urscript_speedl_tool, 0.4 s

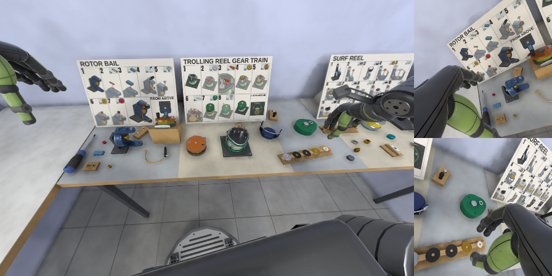R 426 342 331, 0 100 -1, 43 1 90, 35, tips 15 22 124, 24 72 125, 6 72 125, -10 40 66, -22 39 60. L -341 166 250, 0 100 0, 22 0 -98, 96, tips 15 12 123, 21 -106 124, 4 -106 125, -13 -107 122, -28 -104 102. Base. Camera 495, 0 75 66, 100 0 0

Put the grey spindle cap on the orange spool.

speedl(in_tool([-0.244, 0.092, 0.010, 0.00, 0.01, 0.10]), a=5) # right
rq_move(161) # right
set_thumb([0.000, 0.000, 0.000]) # right
set_index([0.000, 0.000, 0.000]) # right
set_middle([0.000, 0.000, 0.000]) # right
set_ring([0.000, 0.000, 0.000]) # right
set_little([0.000, 0.000, 0.000]) # right
speedl(in_tool([0.001, 0.001, 0.000, 0.00, 0.00, 0.00]), a=5) # left
rq_move(0) # left
set_thumb([0.000, 0.000, 0.000]) # left
set_index([0.000, 0.000, 0.000]) # left
set_middle([0.000, 0.000, 0.000]) # left
set_ring([0.000, 0.000, 0.000]) # left
set_little([0.000, 0.000, 0.000]) # left
set_base([0.000, 0.000, 0.000])
